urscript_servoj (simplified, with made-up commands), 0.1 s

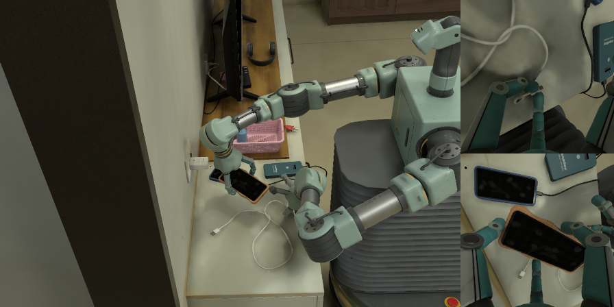R joints 82 -2 -81 35 126 -136 -47, 593 -82 117, -22 -23 -95, -71 70 -1, 97, tips 0 -65 147, 45 25 147, -46 24 147. L joints 72 24 -103 116 -147 65 15, 410 -36 16, 17 -44 -88, 32 -82 47, 71, tips 0 112 126, 10 0 137, -8 -2 134. Torso joints 25. Base. Camera 507 1217 1280, 6 -77 -63, -100 -2 -7
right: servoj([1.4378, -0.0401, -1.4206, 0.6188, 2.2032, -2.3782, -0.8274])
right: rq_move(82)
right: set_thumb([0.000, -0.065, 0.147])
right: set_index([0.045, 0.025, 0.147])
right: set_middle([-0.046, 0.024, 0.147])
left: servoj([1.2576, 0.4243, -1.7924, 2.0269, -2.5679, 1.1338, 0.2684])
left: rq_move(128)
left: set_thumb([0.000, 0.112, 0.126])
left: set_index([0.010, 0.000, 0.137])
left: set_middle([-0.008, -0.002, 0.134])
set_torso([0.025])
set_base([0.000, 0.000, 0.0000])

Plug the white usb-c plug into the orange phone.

right: servoj([1.4389, -0.0403, -1.4201, 0.6174, 2.2059, -2.3803, -0.8273])
right: rq_move(109)
right: set_thumb([0.000, -0.051, 0.149])
right: set_index([0.023, 0.015, 0.144])
right: set_middle([-0.024, 0.015, 0.145])
left: rq_move(155)
left: set_thumb([0.000, 0.111, 0.127])
left: set_index([-0.002, 0.001, 0.129])
left: set_middle([-0.002, -0.001, 0.131])
